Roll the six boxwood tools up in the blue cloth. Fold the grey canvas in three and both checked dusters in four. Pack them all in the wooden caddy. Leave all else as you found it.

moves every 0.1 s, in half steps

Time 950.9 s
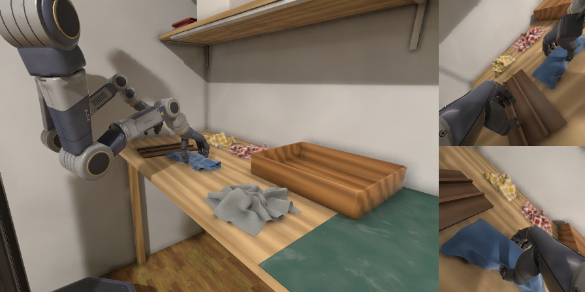C515 R477575472501600501571498571054t515514624i521583625m504583625r487580621l472580610e423547387 L428555504500600500412500453030t515476624i521431625m504431625r488430622l472428609e363550449

Rl500499500
hold
hold
hold
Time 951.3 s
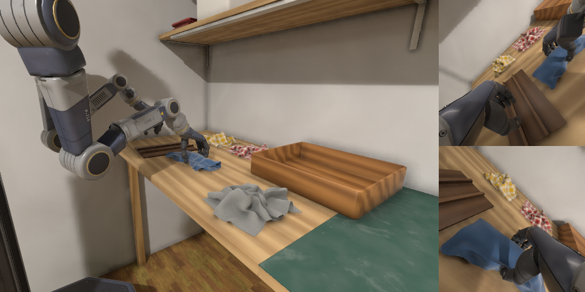C515 R477575472501600501571498571054t515514624i521583625m504583625r487580621l473579609e423547387 L428555504500600500412500453030t515476624i521431625m504431625r488430622l472428609e363550449

hold
hold
hold
hold
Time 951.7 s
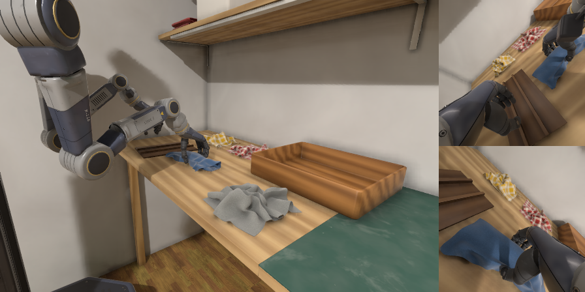C515 R477575472501600501571498571054t515514624i521583625m504583625r487580621l473579609e423547387 L428555504500600500412500453030t515476624i521431625m504431625r488430622l472428609e363550449

hold
hold
hold
hold
